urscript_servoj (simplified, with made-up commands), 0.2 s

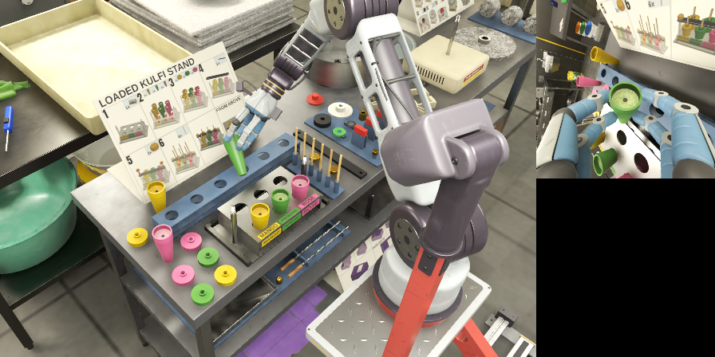R joints 21 46 95 50 68 15, 804 -33 145, 5 74 -67, 39 -63 -67, 38, tips 18 -27 146, 18 28 146, -18 17 146, -18 -20 146. Torso joints 503. Camera 36 609 992, 51 -50 -70, -70 -72 0
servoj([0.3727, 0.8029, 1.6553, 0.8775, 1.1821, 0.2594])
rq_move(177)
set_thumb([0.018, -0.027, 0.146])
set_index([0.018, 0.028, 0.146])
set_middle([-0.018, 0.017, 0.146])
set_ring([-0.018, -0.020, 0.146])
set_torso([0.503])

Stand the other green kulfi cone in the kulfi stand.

servoj([0.3849, 0.8005, 1.6673, 0.8676, 1.2494, 0.0476])
rq_move(207)
set_thumb([0.019, -0.009, 0.141])
set_index([0.019, 0.002, 0.137])
set_middle([-0.017, -0.005, 0.137])
set_ring([-0.017, 0.001, 0.138])
